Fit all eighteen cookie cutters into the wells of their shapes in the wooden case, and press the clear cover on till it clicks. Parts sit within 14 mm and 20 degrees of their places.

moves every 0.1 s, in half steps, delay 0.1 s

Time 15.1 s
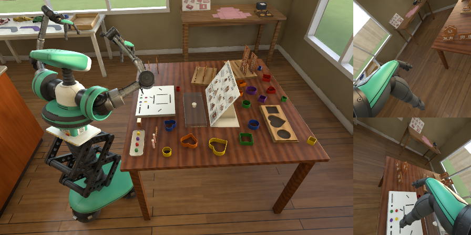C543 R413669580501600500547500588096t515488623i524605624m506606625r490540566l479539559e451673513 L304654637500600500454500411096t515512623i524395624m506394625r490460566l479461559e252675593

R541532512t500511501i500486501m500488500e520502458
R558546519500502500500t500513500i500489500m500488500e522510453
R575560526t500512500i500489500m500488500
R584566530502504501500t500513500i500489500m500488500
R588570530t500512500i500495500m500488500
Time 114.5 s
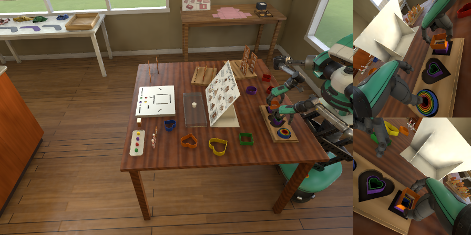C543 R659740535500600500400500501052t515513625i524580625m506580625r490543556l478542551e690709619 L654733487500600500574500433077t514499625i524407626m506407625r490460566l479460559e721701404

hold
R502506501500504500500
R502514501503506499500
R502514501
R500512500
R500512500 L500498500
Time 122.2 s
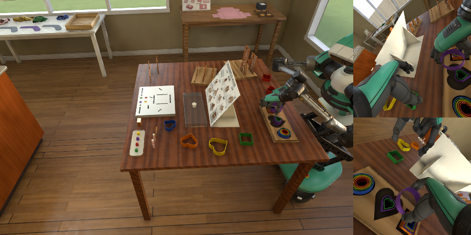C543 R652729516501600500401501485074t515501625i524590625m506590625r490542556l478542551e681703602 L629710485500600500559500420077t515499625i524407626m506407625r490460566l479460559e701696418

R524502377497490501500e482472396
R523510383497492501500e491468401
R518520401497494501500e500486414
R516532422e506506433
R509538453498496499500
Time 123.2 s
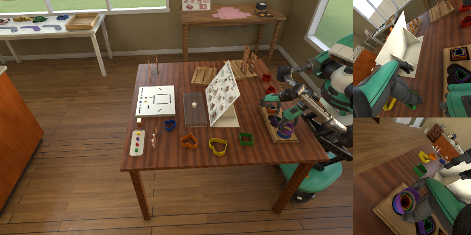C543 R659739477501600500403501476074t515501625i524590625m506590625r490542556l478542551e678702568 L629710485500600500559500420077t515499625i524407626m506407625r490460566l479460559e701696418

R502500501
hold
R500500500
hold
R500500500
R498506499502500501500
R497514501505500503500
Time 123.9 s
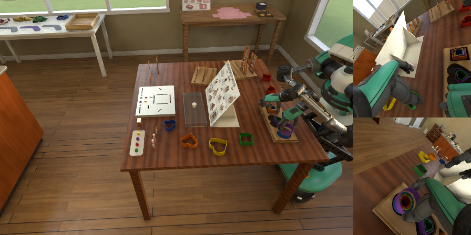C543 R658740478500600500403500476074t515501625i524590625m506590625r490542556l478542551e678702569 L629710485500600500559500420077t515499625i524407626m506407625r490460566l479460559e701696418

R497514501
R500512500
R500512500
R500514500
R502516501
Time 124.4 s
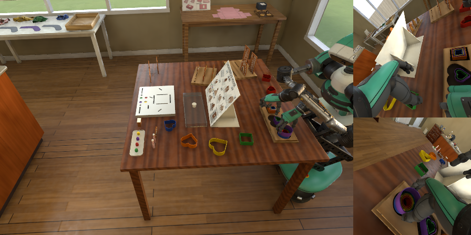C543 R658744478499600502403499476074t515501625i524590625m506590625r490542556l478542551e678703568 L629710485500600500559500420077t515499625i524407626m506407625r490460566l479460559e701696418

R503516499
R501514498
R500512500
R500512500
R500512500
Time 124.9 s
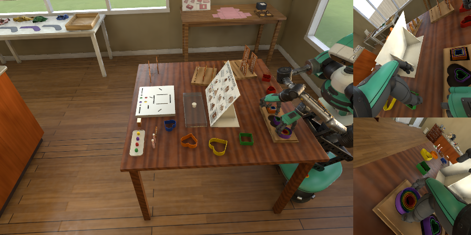C543 R658748477499600502403499476074t515501625i524590625m506590625r490542556l478542551e678705568 L629710485500600500559500420077t515499625i524407626m506407625r490460566l479460559e701696418

R502510501
R502508501t500509500i500496500m500496499
R500506500t500503500i500499500m500499500
Rt500499500i500501500m500501500
Rt500499500i500502500m500502500
R500502500t500498500i500502500m500502500
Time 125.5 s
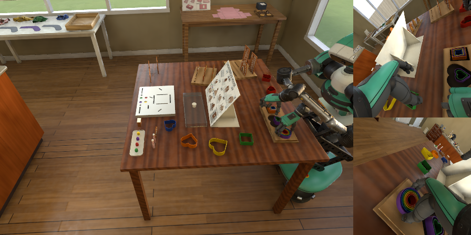C543 R658750477499600502403499476076t515500624i524590625m506590625r490542556l478542551e679706568 L629710485500600500559500420077t515499625i524407626m506407625r490460566l479460559e701696418

Rt500498500i500503500m500503500
Rt500498500m500503500
hold
R500498500t500501500m500502500
R500486500e496488500
R501470503i500502500m500502500r500499502l500499501e496480500 Le501494498
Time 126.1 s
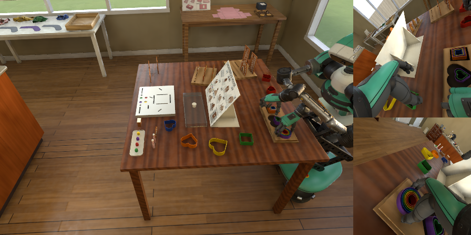C543 R658750477499600502403500476082t515497624i524594625m506594625r490542556l478542551e679707568 L629710485500600500559500420077t515499625i524407626m506407625r490460566l479460559e701696418

R501462507i500503500r500497503l500500503
R500462518500502500500t500501500i499500500m500499500r500499506l500499504
R500468538500504500500i500499500r500499504l501498506
R499474563500504500500r500500503
R497474587500506500500r500500502l500499502
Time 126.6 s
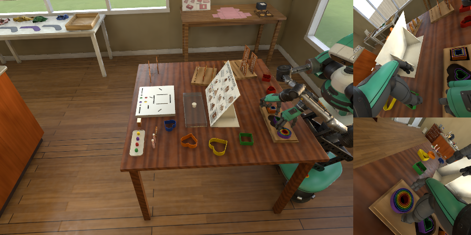C543 R658743480499600502403499477082t515499624i524595625m507595625r490540560l478541554e677702572 L629710485500600500559500420077t515499625i524407626m506407625r490460566l479460559e701695417

R497476609501510498500r500500502l500500502e500492595 L502500505
R498476621501512498500r500500502e509490608 L508502515
R498478625500512500500r500500502e520492612 L514504530500502500500
R497480627501514498500r500500502e531494613 L523510551500504500500
R497482627501514498500r500500502l501499501e541494612 L532516569500506500500
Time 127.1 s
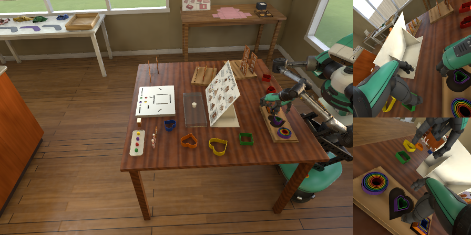C543 R658735511499600501401499486080t515499624i524594625m506594625r490540564l478540559e679701598 L630711488500600500559500419077t515499625i524407626m506407625r490460566l479460559e701695418

R497482627501514498500e552492608 L539520586500510500500
R497482627501516498500e563488608 L545522600500512500500
R497482627501518498500e575486603 L548524606500514500500
R498484628501518498500e587484597 L550524607500516500500
R501486627501516498500e599480590 L550526607500516500500
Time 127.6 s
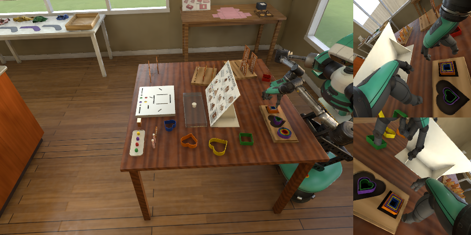C543 R657730545499600500400499501080t515499624i524594625m506594625r490540566l479539560e695699628 L641717512500600500551500414077t515499625i524407626m506407625r490460566l479460559e695698426

R501486627502516501500e610476583 L550524607502518501500
R501484627502518501500 L550524607502518501500
R504488626501518498500 L550526607500518500500
R508492626498516499500 L550524607500518500500
R515494626500516500500 L550524607502518501500
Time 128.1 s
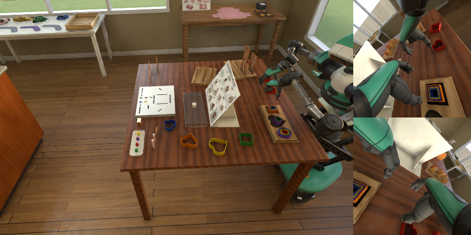C543 R658727580500600501401500517080t515499624i524594625m506594625r490540566l479539560e726692649 L655724542500600499536500407077t515499625i524407626m506407625r490460566l479460559e686700443

R525500624500516500500 L550524607502518501500e482504581
R533508621500516500500e636470499 L549526605502516501500e487500586
R543518615500514500500 L549526605502514501500e492504588
R552526611500512500500 L549528605500514500500e497502591
R558532605502512501500 L546530601503514499500e500480586
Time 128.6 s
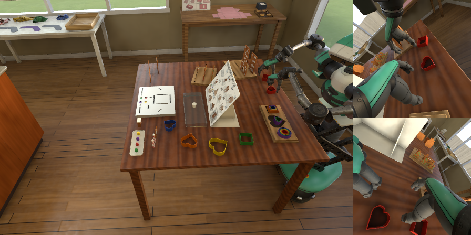C543 R667728614500600500405500530080t515499624i524594625m506594625r490540566l479539560e763684651 L668731571500600500520500402077t515499625i524407626m506407625r490460566l479460559e681701467

R561536595500512500500 L541532594502510501500e503458576
R552540577500510500500 L533532574502508501500e505456564
R540542557 L524530553e507476547
R522536532500504500500 L510526528502502501500e505498525
R507528513 L502522510e503508508
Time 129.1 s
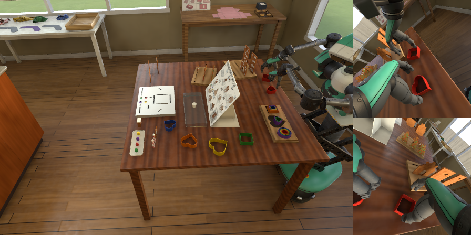C543 R681739637500600500408500538080t515499624i524594625m506594625r490540566l479539560e787679641 L679740594500600499511499401077t515499625i524407626m506407625r490460566l479460559e683694486

R501518503 L499516502e500508500
R500510500 L498508499e499504497
Le499502497
R501500498
hold
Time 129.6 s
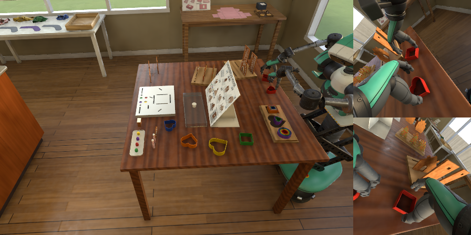C543 R682744639500600500408500539080t515499624i524594625m506594625r490540566l479539560e788679640 L679744596500600500511500401077t515499625i524407626m506407625r490460566l479460559e683695488

hold
R502512505 L495512497501498498500
R502524510 L491526495
R501532507 L493534496
R501534503502500501500t500503500i500496500m500497500 L499536497t500498500i500502500m500503500
R500526500t500508500i500491500m500491500 L501526498t500493500i500507500m500508500
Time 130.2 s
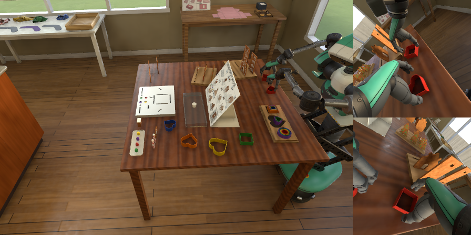C543 R683748640500600500408500539080t515499624i524594625m506594625r490540566l479539560e787679641 L678748595501600500511500401077t515499625i524407626m506407625r490460566l479460559e683698487

R500514500t500512500i500487500m500488500 L500514500t500489500i500511500m500512500
R500506500t500512500i500489500m500488500 L500508500t500490500i500511500m500512500
Rt500504500i500494500m500495500 Lt500491500i500504500m500505500
Rt500502500i499499500m500499500 Lt500501500m500501500
Rt501507500i499497500m500498499r500500498l500501498 Lt501497500i499501500m500502500r500500499
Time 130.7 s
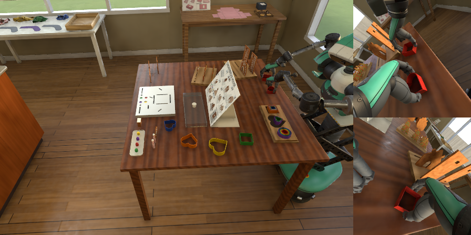C543 R683752640500600500408500539062t515507624i524583625m507584625r490540566l479539560e786679642 L678752595501600500511500401058t515491625i524418626m506418626r490460566l479460559e683700487

Rt501513500i499496500m500496499r500500497l501500497 Lt501492500i499504500m500504499r500500497l500500498
Ri500495500 Lt501489499i499505499m500506498
Rt501513500i500494500m500494500r500500497l501500497 Lr500500497l501500497
R500494500i500493500r500500497 L500494500t500488499i500506499m500506499r500500497
R500486500t500512499l500500497 L500484500i500506500l501499498
R500472500r500500497l500500498 L500472500r500500497l500500498
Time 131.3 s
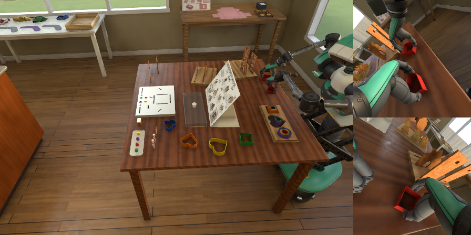C543 R683752640500600500408500539061t515508625i524584625m507584625r490540562l479539556e786679641 L678752595500600500511500401057t515490624i523418625m506419625r490460562l479460557e683700487

R497462496 L501462498r500500497l500500498
R487464486500498500500r500501497l500501498 L499456488500496500500e495472488
R472470472500496500500 L495456475500494500500r500499497l500499498
R451476452500492500500 L489458451500490500500
R432478435500490500500m499494499r499501499l500501499e418526540 L484462426500486500500
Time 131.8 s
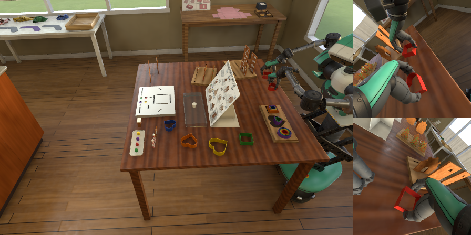C543 R679744637500600500408500538061t515508624i524583625m507584626r490540558l479540553e785678642 L677742592500600500514500401056t515490624i524419625m506419625r491460558l479460554e682695484

R419478421501486498500e394532544 L479470403498482499500r499499499l500499498
R411478415500484500500 L475478388498478499500
R411484411500482500500t501512500r500501499l500501499 L475484381498474499500
R411484411500480500500 L476488379498472499500r500498499e518486388
R411484411499480502500 L476494377498470499500e529486389
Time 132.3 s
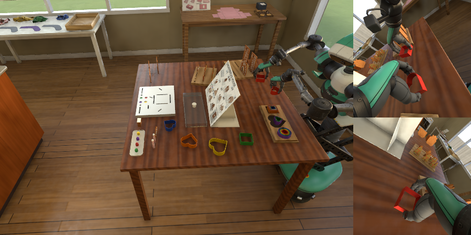C543 R660739619500600500404500527061t515508624i524583625m506584626r490541557l478541552e755686652 L672735569500600501530501404056t515490624i524419625m506419625r490458556l478458551e681691458

R409484411499482502500 L476496377498470499500e538494393
R409486411500482500500 L475498376498470499500e547498398
R412486413499484502500 L474500378498472499500e554500402
R423486423501488503500 L476502379498474499500e563500406
R434490436501490503500 L477504384498478499500e568502414
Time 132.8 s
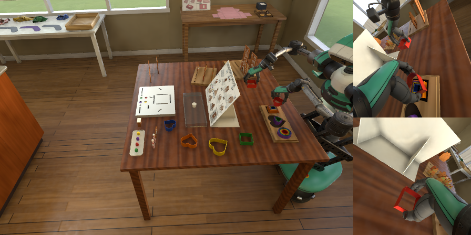C543 R632734592501600500400501508061t515508625i524583625m506584626r490542556l478542551e720694647 L665733533500600501557501418056t515490624i524419625m506419625r490457556l478458551e692689429

R453490453 L479506398498482499500e565502432
R470494471499496502500 L483512416498486499500
R484496487 L490518445498492499500
L495524470498496499500
L498518487
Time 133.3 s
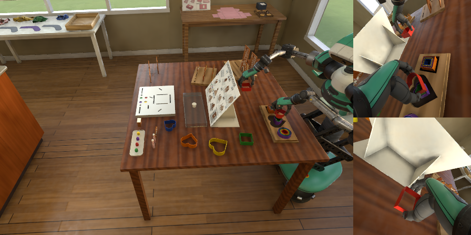C543 R620733581501600500400501503061t515508625i524583625m506584626r490542556l478542551e706695638 L660736508500600501569500427056t515490624i524419625m506419625r490457556l478458551e708691412

L499512497
L500506500
L500502500
hold
hold
